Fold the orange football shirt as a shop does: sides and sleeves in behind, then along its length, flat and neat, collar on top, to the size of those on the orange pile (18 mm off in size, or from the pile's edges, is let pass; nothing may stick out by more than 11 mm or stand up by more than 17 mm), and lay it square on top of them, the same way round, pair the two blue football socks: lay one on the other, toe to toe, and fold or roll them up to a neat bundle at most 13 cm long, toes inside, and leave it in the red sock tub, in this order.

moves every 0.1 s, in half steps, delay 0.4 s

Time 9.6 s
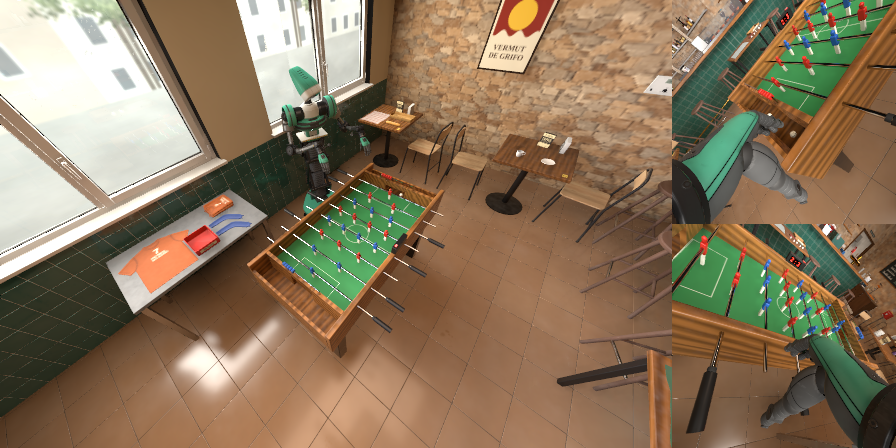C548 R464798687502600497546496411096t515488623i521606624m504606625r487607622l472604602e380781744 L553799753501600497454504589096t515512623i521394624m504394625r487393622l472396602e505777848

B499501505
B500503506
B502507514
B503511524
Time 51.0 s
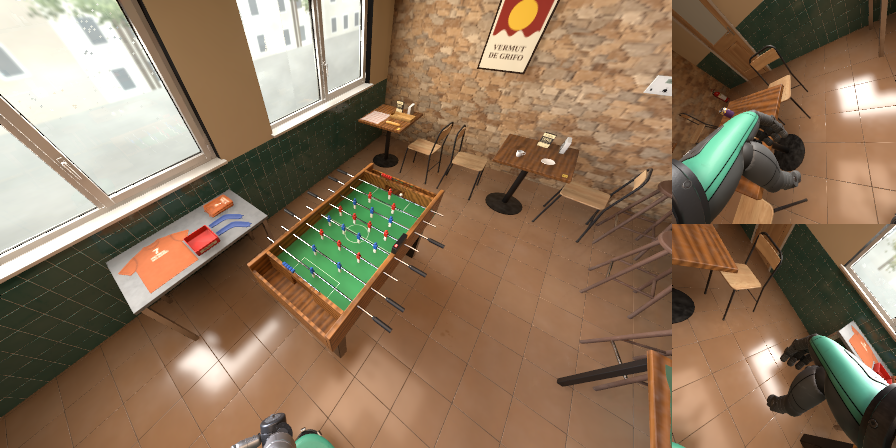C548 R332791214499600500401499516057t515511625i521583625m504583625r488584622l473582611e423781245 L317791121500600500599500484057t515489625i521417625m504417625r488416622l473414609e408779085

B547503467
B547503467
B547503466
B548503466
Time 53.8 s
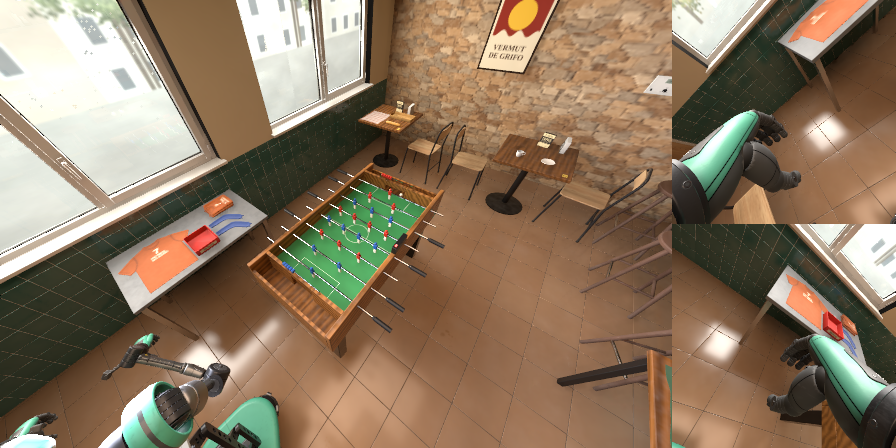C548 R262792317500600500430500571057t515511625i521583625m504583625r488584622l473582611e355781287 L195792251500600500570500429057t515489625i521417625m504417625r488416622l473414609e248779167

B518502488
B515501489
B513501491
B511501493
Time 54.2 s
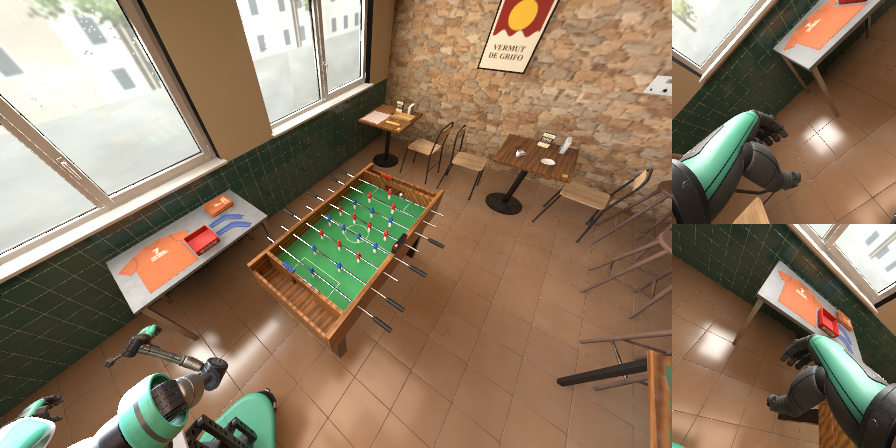C548 R260792327500600500433500575057t515511625i521583625m504583625r488584622l473582611e351781292 L189792264500600500566500425057t515489625i521417625m504417625r488416622l473414609e239779177

B508501494
B505500495
B503500497
B502501499
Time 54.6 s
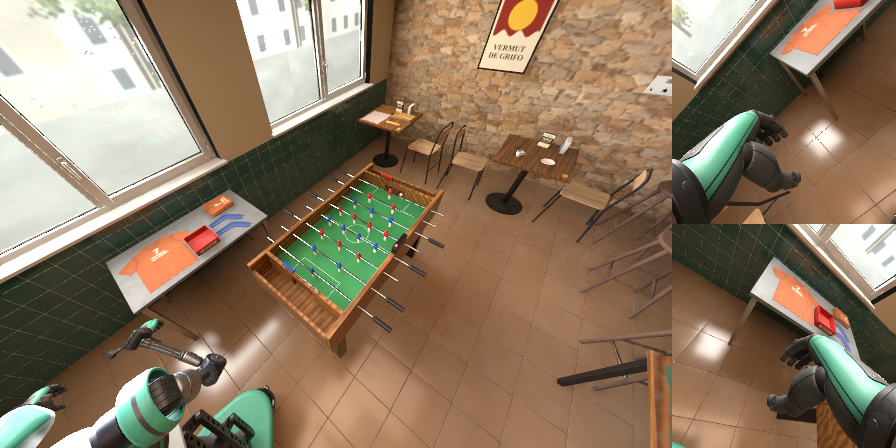C548 R259792333500600500436500576057t515511625i521583625m504583625r488584622l473582611e348781295 L186792272500600500564500423057t515489625i521417625m504417625r488416622l473414609e233779183

B502504496
B504510490
B508517483
B511523477
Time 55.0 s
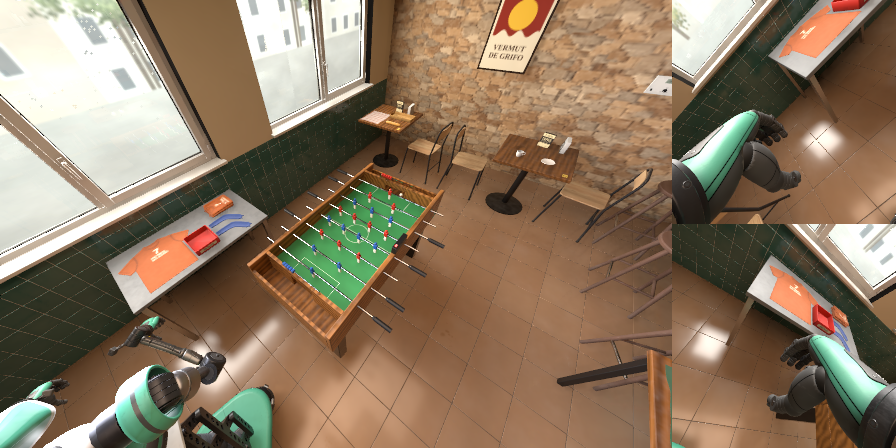C548 R258792335500600500436500577057t515511625i521583625m504583625r488584622l473582611e348781296 L185792275500600500563500422057t515489625i521417625m504417625r488416622l473414609e232779185

B514529471
B516535465
B519540460
R498500500 B522545455
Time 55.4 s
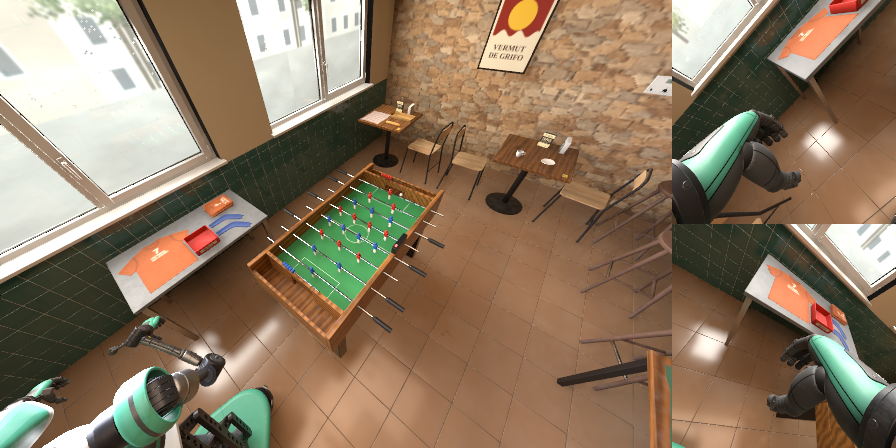C548 R258791335499600500439499579057t515511625i521583625m504583625r488584622l473582611e344781292 L182791278500600500560501420057t515489625i521417625m504417625r488416622l473414609e223779187

B524549450
B526553445
B528556442
B530560439
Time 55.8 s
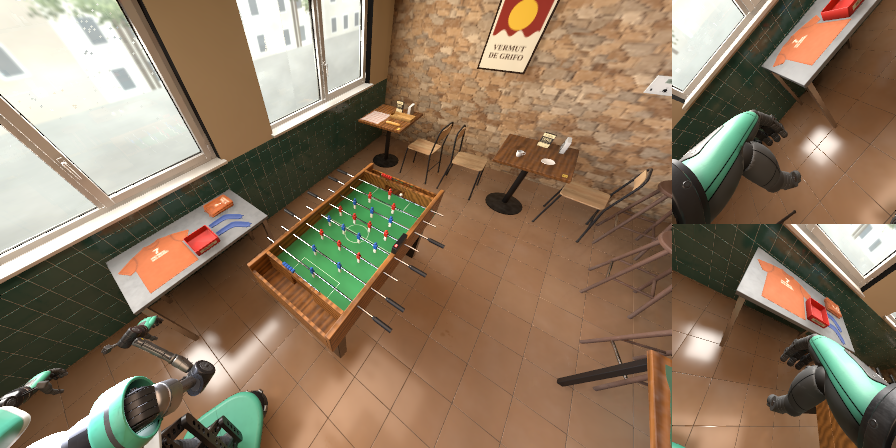C548 R252791336499600500448499586057t515511625i521583625m504583625r488584622l473582611e333781284 L171791288500600500551500414057t515489625i521417625m504417625r488416622l473414609e200779193

B532562436
B533564434
B533565433
B533565433
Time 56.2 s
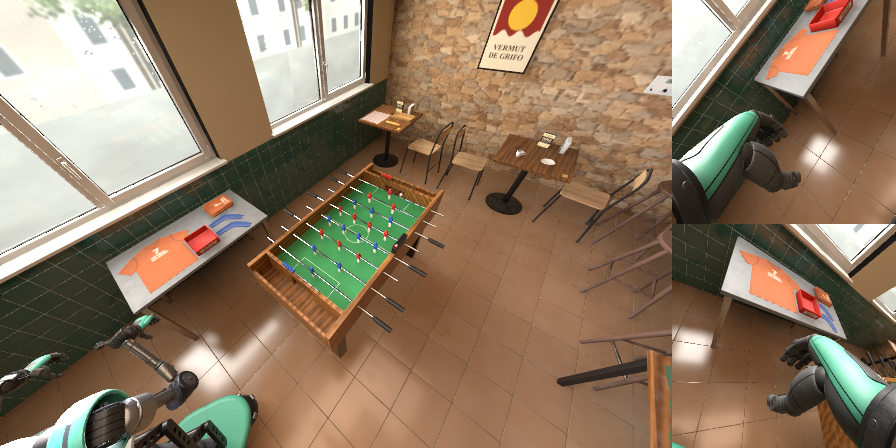C548 R246791339500600501461499592057t515511625i521583625m504583625r488584622l473582611e321781276 L159791302500600501538500408057t515489625i521417625m504417625r488416622l473414609e178779203

B533565433
B533565433
B533564434
B532562436
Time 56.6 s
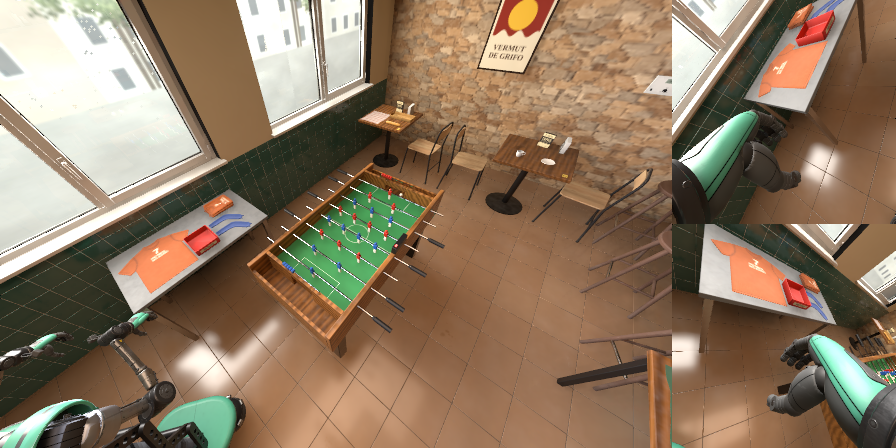C548 R238791344500600501480499598057t515511625i521583625m504583625r488584622l473582611e300781268 L145791325500600500520500402057t515489625i521417625m504417625r488416622l473414609e145779224

B530559439
B528557442
B526553445
B524549449
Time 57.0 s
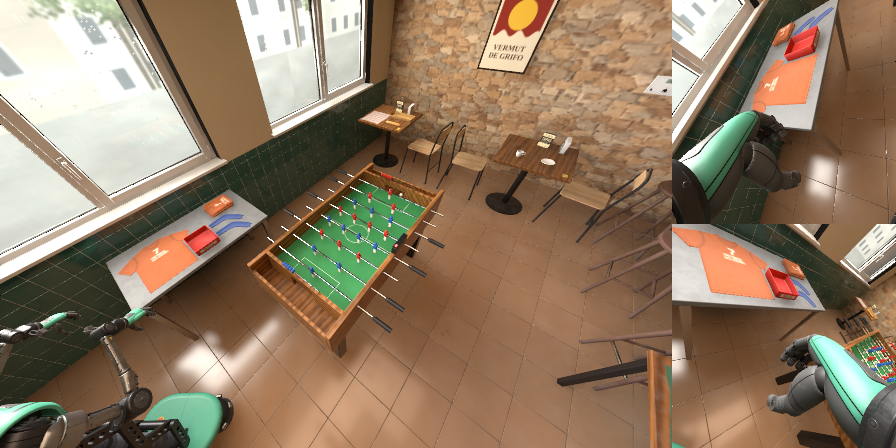C548 R231791351500600501502499600057t515511625i521583625m504583625r488584622l473582611e271781263 L136791353500600500497500400057t515489625i521417625m504417625r488416622l473414609e111779258

B522545454
B519540460
B516535465
B513529471
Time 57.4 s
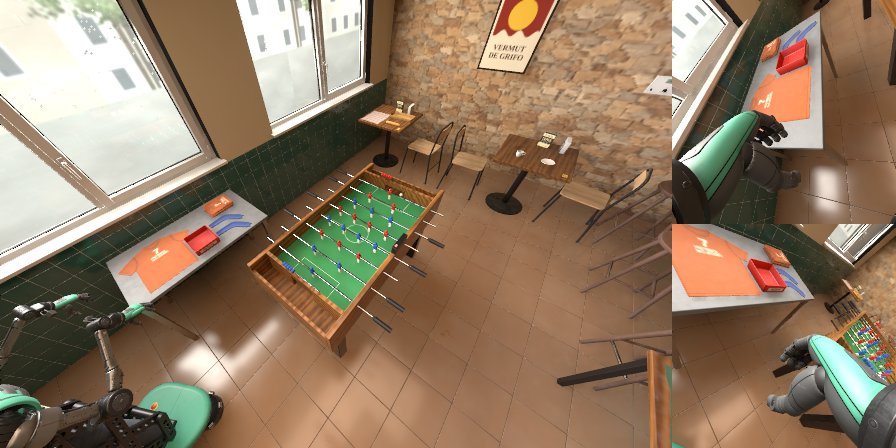C548 R227792358500600500519500598057t515511625i521583625m504583625r488584622l473582611e252781264 L134792376501600500480500402057t515489625i521417625m504417625r488416622l473414609e093779286

B511523476
B508517483
B505511489
hold
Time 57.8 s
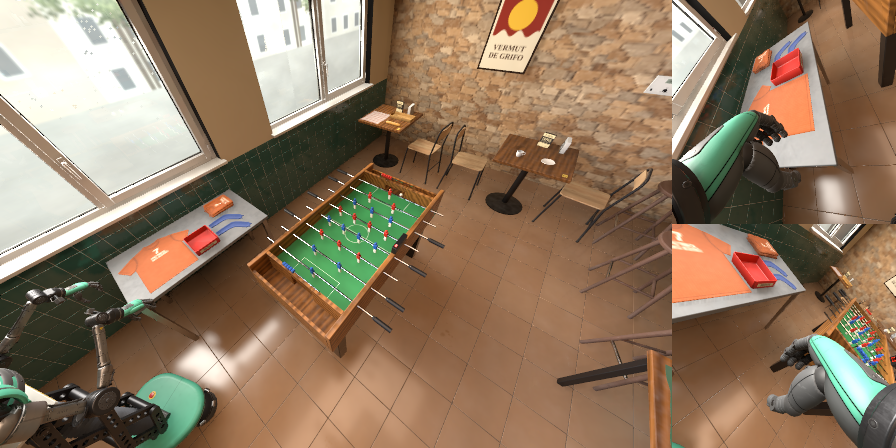C548 R224792363500600500530500595057t515511625i521583625m504583625r488584622l473582611e240781267 L134792392501600500469500405057t515489625i521417625m504417625r488416622l473414609e084779305

B501504497
B501511494
B502521488
B503529483
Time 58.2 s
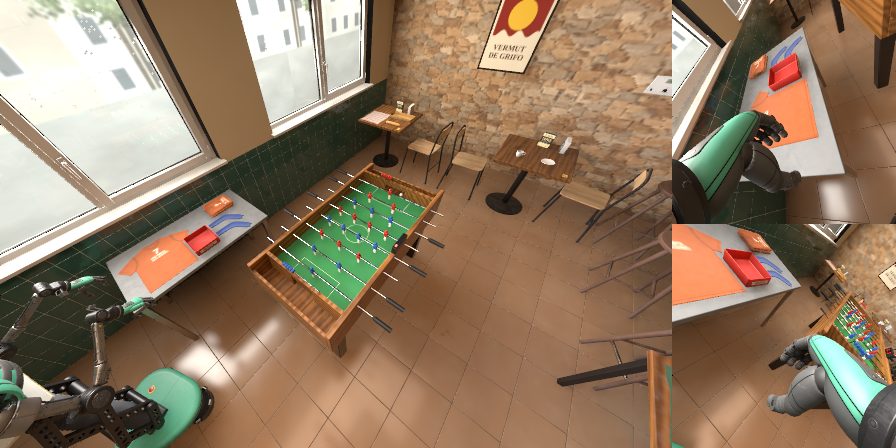C548 R224792365500600500534500594057t515511625i521583625m504583625r488584622l473582611e236781268 L135792398501600500465500406057t515489625i521417625m504417625r488416622l473414609e081779312

B504536478
B505542475
B505548471
B506552469
